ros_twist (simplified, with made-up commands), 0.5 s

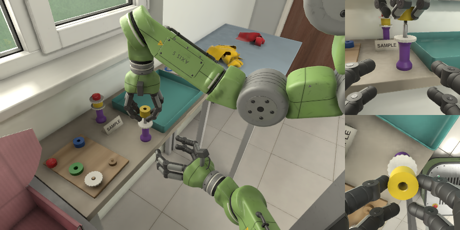R 399 -335 122, 0 0 -100, -100 -1 0, 28, tips 18 -21 147, 18 23 147, -18 14 144, -18 -12 144. L 316 -267 46, 71 -69 -10, -70 -72 0, 65, tips 18 41 147, 18 -40 147, -18 -40 147, -18 40 147. Base. Camera 322 164 548, -1 -76 -65, -100 -3 6

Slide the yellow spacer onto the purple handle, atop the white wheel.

right_twist: {linear: {x: 0.000, y: -0.001, z: -0.061}, angular: {x: 0.00, y: 0.00, z: 0.00}}
right_gripper: {position: 0.013}
right_thumb: {thumb_x: 0.000, thumb_y: -0.009, thumb_z: 0.004}
right_index: {index_x: 0.000, index_y: 0.012, index_z: 0.003}
right_middle: {middle_x: 0.000, middle_y: 0.015, middle_z: 0.004}
right_ring: {ring_x: 0.000, ring_y: -0.015, ring_z: 0.004}
left_twist: {linear: {x: 0.000, y: 0.000, z: 0.000}, angular: {x: 0.00, y: 0.00, z: 0.00}}
left_gripper: {position: 0.065}
left_thumb: {thumb_x: 0.000, thumb_y: 0.000, thumb_z: 0.000}
left_index: {index_x: 0.000, index_y: 0.000, index_z: 0.000}
left_middle: {middle_x: 0.000, middle_y: 0.000, middle_z: 0.000}
left_ring: {ring_x: 0.000, ring_y: 0.000, ring_z: 0.000}
cmd_vel: {linear: {x: 0.000, y: 0.000}, angular: {z: 0.000}}
